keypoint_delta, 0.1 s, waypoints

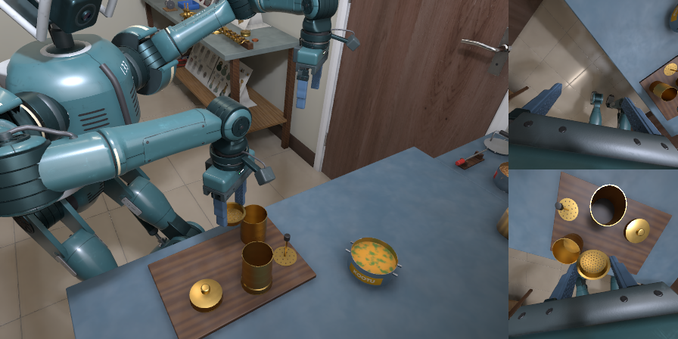R -37 502 505, 0 100 -1, -48 -1 -88, 59. L 144 392 807, 0 100 0, -41 0 -91, 110. Base. Camera 1397, 1 62 78, 100 -2 0

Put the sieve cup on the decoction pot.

R540492532496499497505499503 L500500500 B500500500
